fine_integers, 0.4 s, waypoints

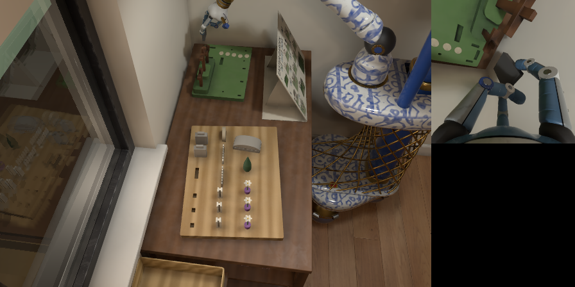R 753 -155 226, 48 -1 -88, 88 0 48, 47, tips 0 28 103, 29 15 147, -29 15 148. Base. Camera 482 1279 1299, 11 -60 -79, -99 -13 -4
75293,-15521,22563,19399,19428,4860,4676,0,2808,10262,2927,1548,14717,-2913,1542,14775,0,0,0

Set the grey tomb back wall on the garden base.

76116,-23482,11054,19522,19241,4835,3217,0,2799,10224,1151,1303,14219,-1125,1377,14273,1,-5,0
